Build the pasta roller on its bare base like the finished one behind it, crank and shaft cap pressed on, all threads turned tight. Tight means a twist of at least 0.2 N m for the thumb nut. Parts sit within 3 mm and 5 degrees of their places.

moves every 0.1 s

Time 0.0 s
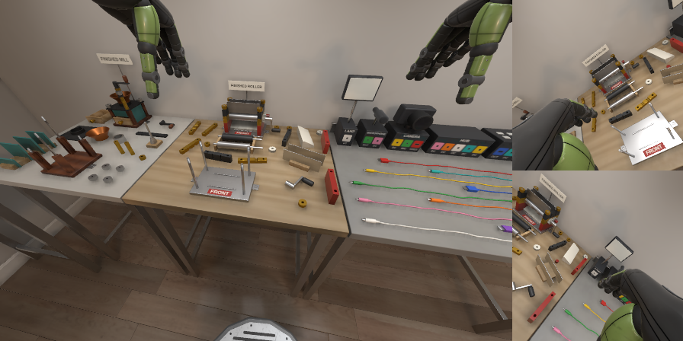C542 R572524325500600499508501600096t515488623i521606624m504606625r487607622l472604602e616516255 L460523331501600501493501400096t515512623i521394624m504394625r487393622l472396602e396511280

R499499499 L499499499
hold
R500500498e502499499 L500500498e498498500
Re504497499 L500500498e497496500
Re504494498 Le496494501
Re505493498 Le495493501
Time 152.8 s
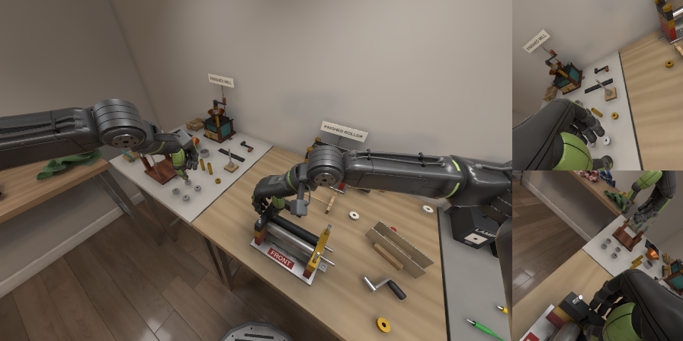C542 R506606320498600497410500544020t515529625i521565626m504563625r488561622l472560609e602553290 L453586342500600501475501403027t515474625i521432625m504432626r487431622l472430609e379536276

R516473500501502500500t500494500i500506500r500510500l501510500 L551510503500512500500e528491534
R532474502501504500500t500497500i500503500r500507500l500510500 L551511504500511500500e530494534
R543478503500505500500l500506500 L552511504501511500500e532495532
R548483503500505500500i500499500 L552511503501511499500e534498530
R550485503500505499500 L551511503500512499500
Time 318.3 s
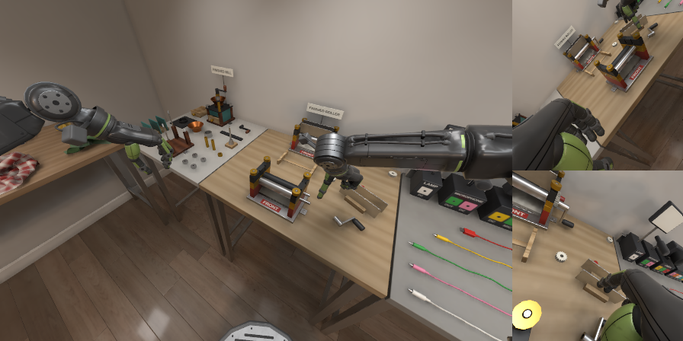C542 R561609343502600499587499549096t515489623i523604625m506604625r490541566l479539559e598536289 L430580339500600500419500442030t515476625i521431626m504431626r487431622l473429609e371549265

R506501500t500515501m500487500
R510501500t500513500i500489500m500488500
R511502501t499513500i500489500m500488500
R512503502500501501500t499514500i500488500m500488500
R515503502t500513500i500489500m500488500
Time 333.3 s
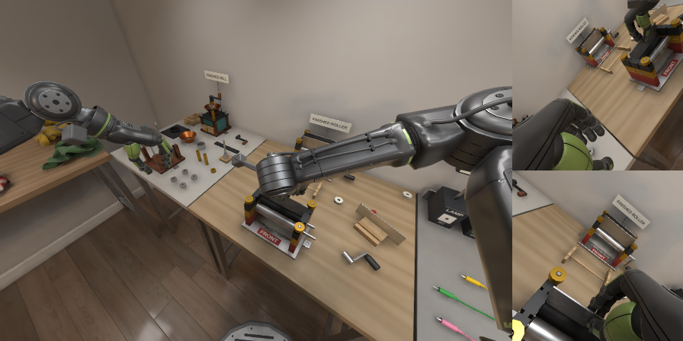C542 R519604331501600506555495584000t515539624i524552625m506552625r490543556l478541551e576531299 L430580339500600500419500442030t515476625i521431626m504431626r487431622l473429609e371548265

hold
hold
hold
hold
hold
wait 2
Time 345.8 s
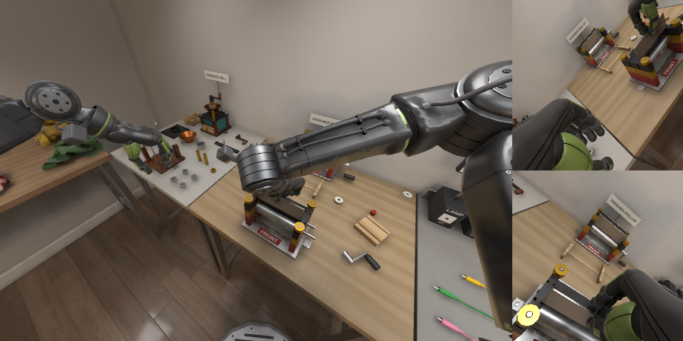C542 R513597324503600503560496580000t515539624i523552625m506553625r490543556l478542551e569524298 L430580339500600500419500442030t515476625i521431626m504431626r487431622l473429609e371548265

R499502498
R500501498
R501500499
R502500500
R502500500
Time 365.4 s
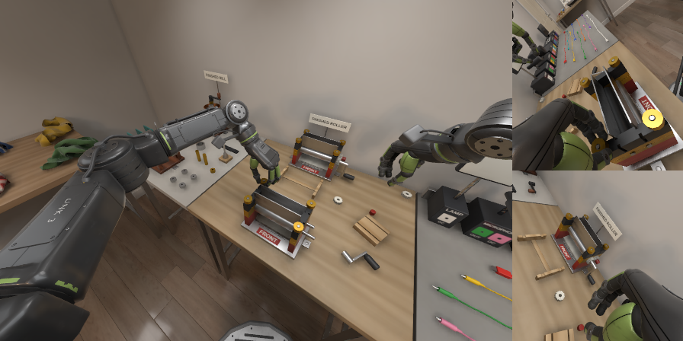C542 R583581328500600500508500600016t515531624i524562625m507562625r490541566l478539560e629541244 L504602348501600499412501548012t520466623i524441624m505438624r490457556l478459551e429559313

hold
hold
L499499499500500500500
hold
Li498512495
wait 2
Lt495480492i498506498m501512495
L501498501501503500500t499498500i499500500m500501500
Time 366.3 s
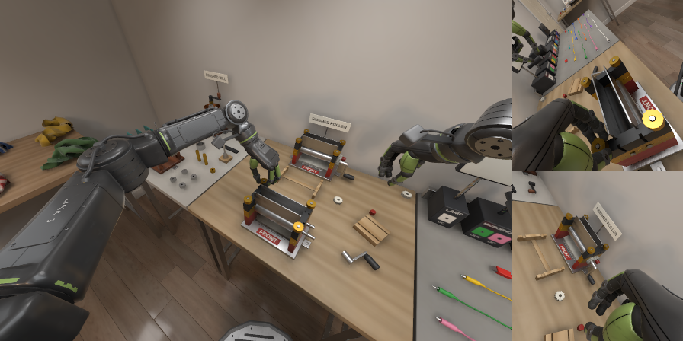C542 R583581328500600500508500600016t515531624i524562625m507562625r490541566l478539560e629541244 L503602348501600499412501547012t520466623i525442624m505437625r490457556l478459551e428559313

L502498501t500502500i500498500m500498500
L501498501501502500500t498504500i500496500m500496500
Lt496510499i500491500m500490500r500501502l500501501
Lt494511500i500488501m501490500r500502504l500501503
Lt493510500i499489501m501495500r500503505
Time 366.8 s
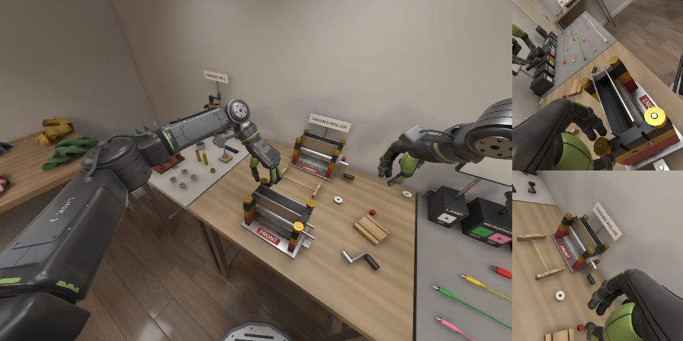C542 R583581328500600500508500600016t515531624i524562625m507562625r490541566l478539560e629541244 L504602349501600500413500550031t519476624i525432625m505428625r490458558l478459552e430559313

Lt496503501i499495501r500501506l501501506
Li499500500l500500504
Lt500498500r500500504l500500503
Ll500500502
Lr500500502
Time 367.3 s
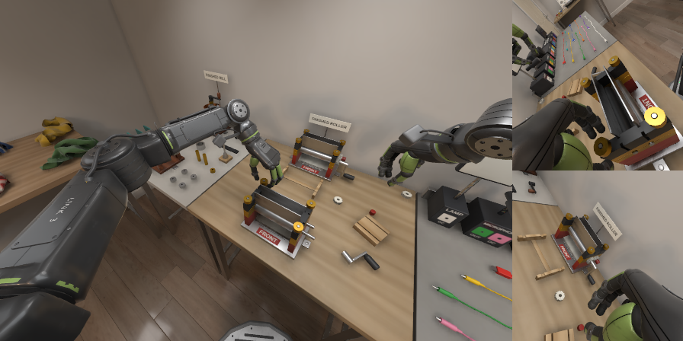C542 R583581328500600500508500600016t515531624i524562625m507562625r490541566l478539560e629541244 L504602349500600500413500550036t515479624i524428625m506428625r490460565l478460558e430559313

L499494499r500500501
L497484497499499500500r500500501l501500501
L492478490499500500500t500501500i500499500m500499500
L485479479500502500500l501501501
L479485469500504500500
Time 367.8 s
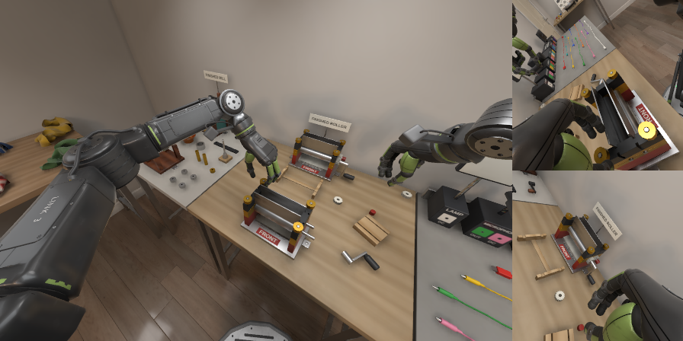C542 R582581328500600499508500600016t515531624i524562625m507562625r490541566l478539560e629541244 L500594342500600500414500551038t515479624i524427625m506427625r490460566l479461560e425556312

L475494464500504500500e466499491
L477502467500504500500e470500490
L484507477500503500500
L492507487499502500500
L496504494
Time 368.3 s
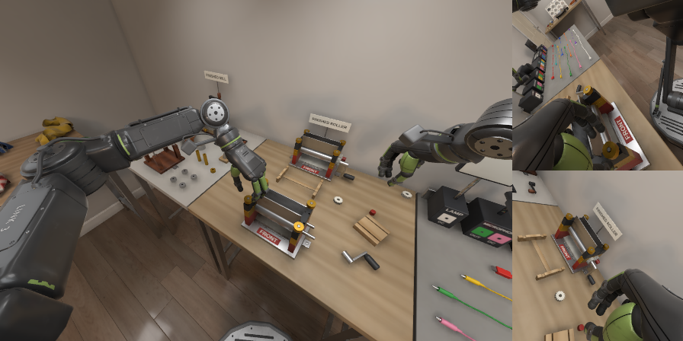C542 R583581328500600500508500600016t515531624i524562625m507562625r490541566l478539560e629541244 L492596330500600500417500556038t515480624i524427625m506427625r490460566l479461560e411556308

hold
L499499499
hold
L499502499
L499508499
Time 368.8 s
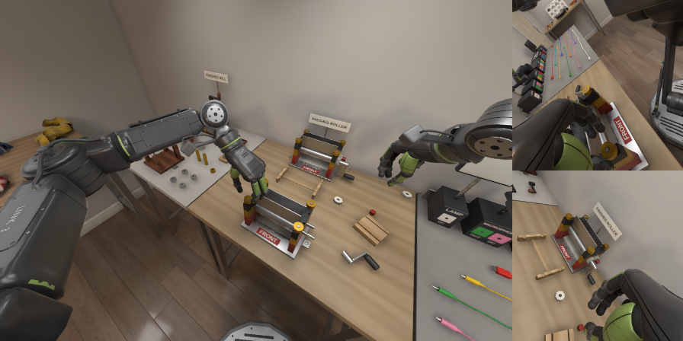C542 R583581328500600500508500600016t515531624i524562625m507562625r490541566l478539560e629541244 L492597330500600500417500556038t515480624i524427625m506427625r490460566l479461560e411557308

L499513499
L499513500
L499510500501500499500
L499505499
hold
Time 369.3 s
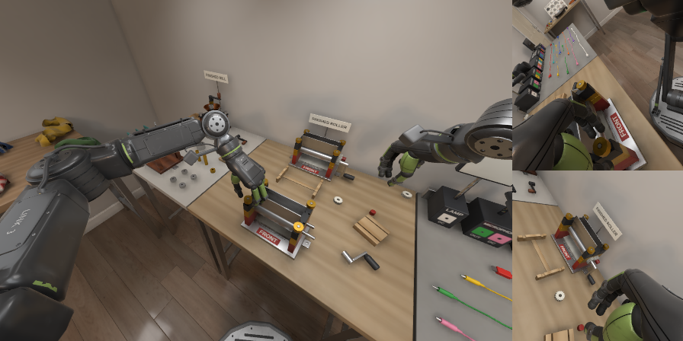C542 R583581328500600500508500600016t515531624i524562625m507562625r490541566l478539560e629541244 L492603330501600501417500556038t515480624i524427625m506427625r490460566l479461560e411560307

hold
Lt500496500i500504500m500504500
hold
Lt500496500i500504500
Lt500497500i500504500m500504500
Lt500497500i500504500
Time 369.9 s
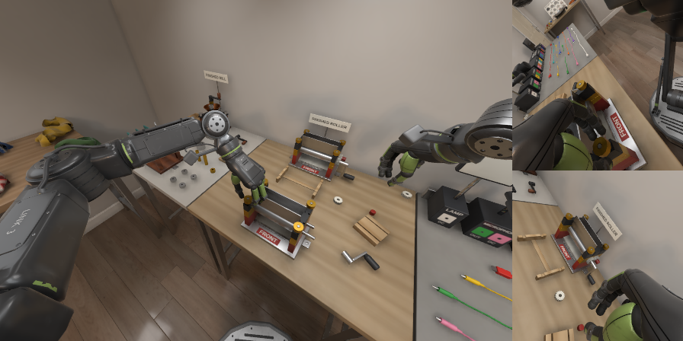C542 R583581328500600500508500600016t515531624i524562625m507562625r490541566l478539560e629541244 L492603330501600501417500556029t515475624i524432625m506431625r490460566l479461560e410560307

Lt500497500i500504500m500504500
Lt500497500i500504500m500504500
Lt500497500i500504500m500504500
Lt500497500i500504500m500504500
L499499499500501500500t500502500i499500500m500504500
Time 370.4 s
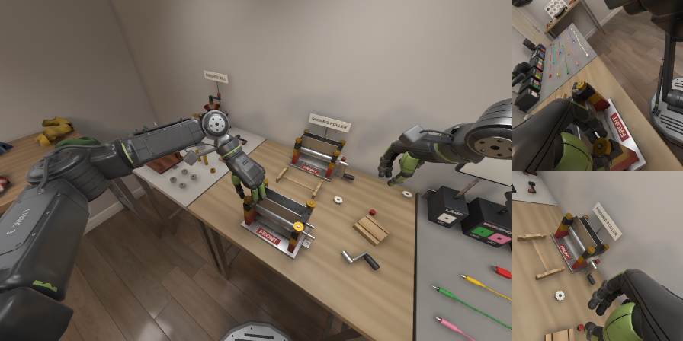C542 R583581328500600500508500600016t515531624i524562625m507562625r490541566l478539560e629541244 L492602330501600501417500556021t515472624i524437625m506437625r490460566l479461560e410560307

L499499499500507500500t501493498i499504499m500503499r500500499
L499499500500513500500t502477492i498511496m500509496r500500497l500500498
L499499500500515500500t503471489i498515495m500512494
L499499499500516500500t502473490r500500497l501500497e515497506
L499499498500516500500i497515495m500513494r500500497l501499497
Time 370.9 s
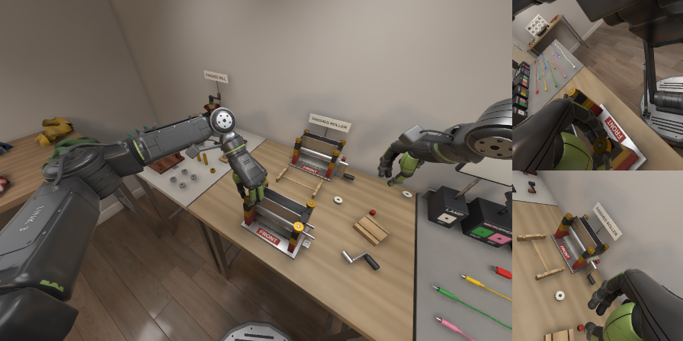C542 R583581328500600499508501600016t515531624i524562625m507562625r490541566l478539560e629541244 L492603330501600500431500573016t518469623i524438625m506439624r490460563l479461558e416560309

L498498498500516500500t500470487i497517493m499514493r500500497
L498498498500516500500t499466484i497519492m499516492r500500497l500500498
L498499498500516500500t499464482i497521491m500516491r500500497l500500498
L498498498501517500500t498464483m501516492l500500498
L498498498500516501500r500499497l500499498
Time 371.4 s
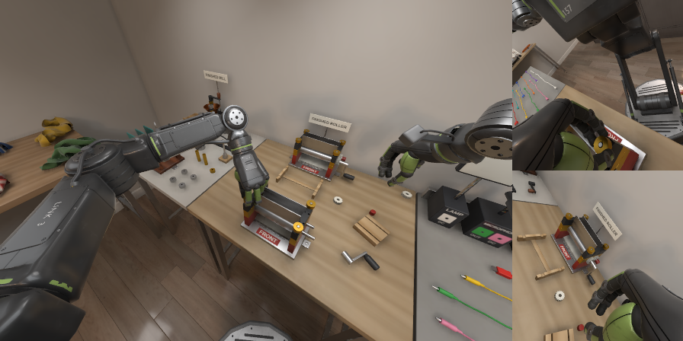C542 R582581328500600499508500600016t515531624i524562625m507562625r490541566l478539560e629541244 L492603330501600500456500590014t522468623i526438625m506440624r490460559l479460554e424560312

L497498498500510501500t495464483i495520492l500499498
hold
Lt493464482r499499499l500499499
hold
L498499499500501500500t492464482r500499499l500499499
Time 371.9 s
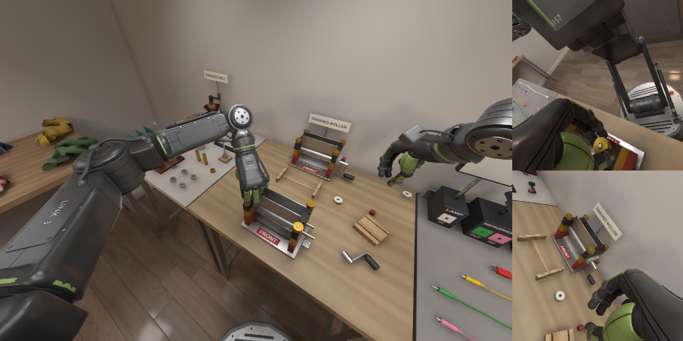C542 R582581328500600500508500600016t515531624i524562625m507562625r490541566l478539560e629541244 L492603330500600500464500593014t522468624i524439625m506440624r490458557l478459551e426560312

L498499499500508500500
L498499499500514500500e513494503
L499499499500510500500t492464482r499499499
hold
L500498500t491465482i496517493
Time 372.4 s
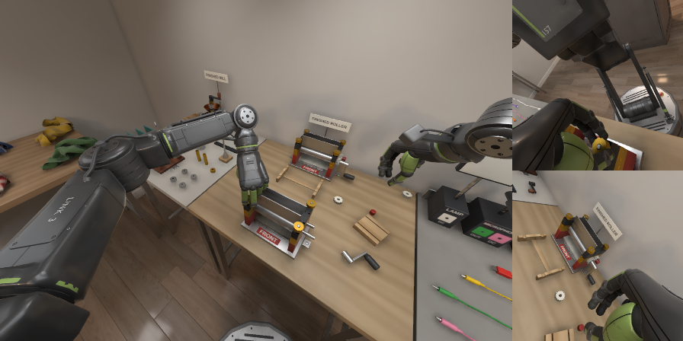C542 R583580328500600500508500600016t515531624i524562625m507562625r490541566l478539560e629541244 L491602330500600500477500597013t521467623i525441625m506439625r490457556l478458551e429558313

hold
L500499499501502500500
L501499499501508500500t491466483m500519491
L501498500500514500500
L501498500500511500500e510494501
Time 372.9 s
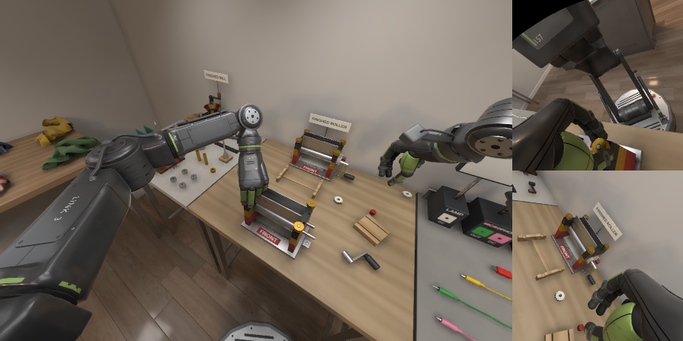C542 R583581328500600500508500600016t515531624i524562625m507562625r490541566l478539560e629541244 L491602330500600499489501599014t520467623i524441625m508437625r489457556l478458551e432558314

Lt489465482i497516493m498517491
Li498513494m495520489
Lt493467483i498510495m495521489
L502499499500500500500t495468484i499508497m497523488
Lt497470484i500498501m499527486
